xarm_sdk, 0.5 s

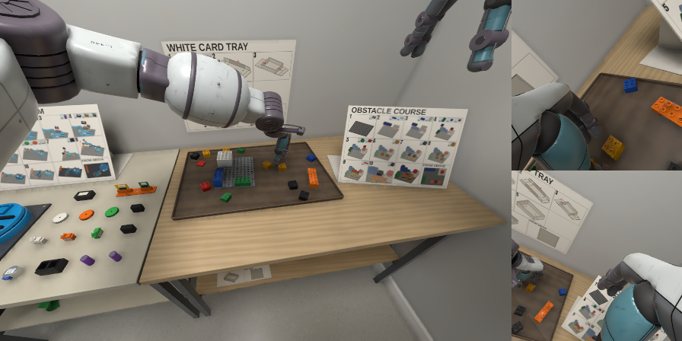R 600 -296 468, 0 0 -100, 100 0 0, 119, tips 21 -14 152, 30 130 154, 6 130 155. L 810 -79 88, -2 1 -100, -93 36 2, 43, tips 22 -26 154, 30 -89 154, 6 -90 155. Base. Head 2 41. Camera 245 3 506, 75 2 -66, 3 -100 0
right.set_servo_cartesian([600.3, -295.9, 468.1, -180.0, 0.1, 90.0])
right.set_gripper_position(850)
right.move_thumb(21.3, -13.6, 151.9)
right.move_index(30.0, 129.6, 153.6)
right.move_middle(5.7, 130.3, 154.5)
left.set_servo_cartesian([809.5, -79.1, 88.3, 178.9, -0.1, -111.3])
left.set_gripper_position(305)
left.move_thumb(21.8, -26.3, 153.5)
left.move_index(29.7, -89.3, 154.3)
left.move_middle(6.1, -89.6, 154.6)
base.move(0.0, 0.0, 0.0)
head.move(1.8, 41.3)

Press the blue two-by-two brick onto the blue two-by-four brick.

right.set_servo_cartesian([600.6, -296.3, 467.5, -180.0, 0.0, 90.0])
right.move_thumb(21.2, -13.5, 151.9)
left.set_servo_cartesian([864.1, -178.7, 86.7, 179.7, -0.2, -127.7])
left.set_gripper_position(307)
left.move_thumb(21.7, -26.5, 153.5)
left.move_index(29.7, -88.6, 154.3)
left.move_middle(6.2, -89.5, 154.6)
base.move(0.0, 0.1, 0.0)
